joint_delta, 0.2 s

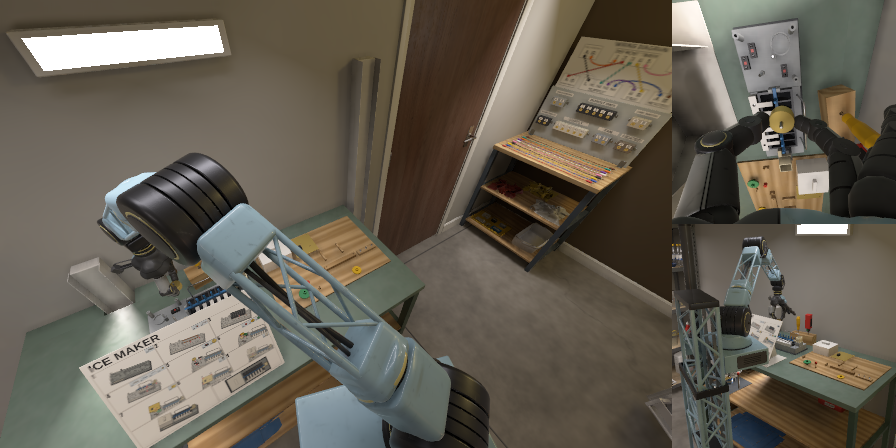R joints -51 49 -6 76 4 53 35, 618 591 201, 4 0 -100, 99 17 3, 30, tips 0 -31 178, 30 125 156, 0 23 178, -30 127 155. Torso joints 631. Base. Camera 20 183 928, 71 -17 -69, -24 -97 0

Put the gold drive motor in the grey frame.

R476537501442501519528485t500505499m500490497r500501499 B500500500
